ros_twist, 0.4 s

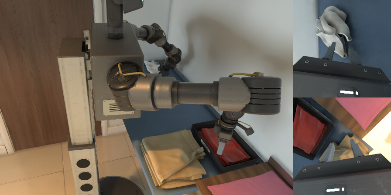R 465 -249 192, 0 0 -100, -52 -85 0, 50. L 440 717 40, -13 72 -68, 12 -67 -73, 41. Base. Camera -15 -912 924, 18 81 -56, 98 -18 5

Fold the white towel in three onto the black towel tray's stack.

right_twist: {linear: {x: 0.000, y: 0.000, z: 0.000}, angular: {x: 0.00, y: 0.00, z: 0.00}}
right_gripper: {position: 0.050}
left_twist: {linear: {x: -0.001, y: 0.023, z: -0.008}, angular: {x: 0.00, y: 0.00, z: 0.00}}
left_gripper: {position: 0.041}
cmd_vel: {linear: {x: 0.000, y: 0.000}, angular: {z: 0.000}}
